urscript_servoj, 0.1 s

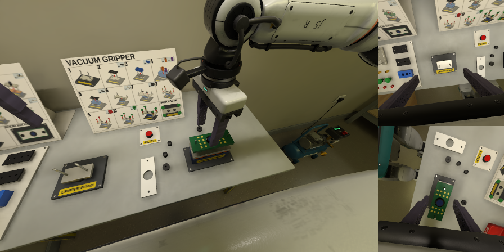R joints 107 39 -88 122 -72 93 -15, 344 -125 989, 0 0 -100, 99 15 0, 70. L joints 126 63 -99 103 112 -109 43, 401 331 1083, 0 0 -100, 0 -100 0, 128. Torso joints 323. Base. Head -14 51. Camera 144 -19 1286, 61 -15 -78, -24 -97 0
servoj([1.8705, 0.6799, -1.5379, 2.1259, -1.2563, 1.6299, -0.2569]) # right
rq_move(116) # right
servoj([2.2009, 1.0963, -1.7277, 1.7984, 1.9509, -1.8965, 0.7426]) # left
rq_move(0) # left
set_torso([0.323])
set_base([0.000, 0.000, 0.0000])
set_head([-0.2467, 0.8898])

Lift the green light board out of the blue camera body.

servoj([1.8479, 0.7475, -1.5732, 2.1591, -1.2980, 1.6167, -0.1602]) # right
set_head([-0.2470, 0.8870])
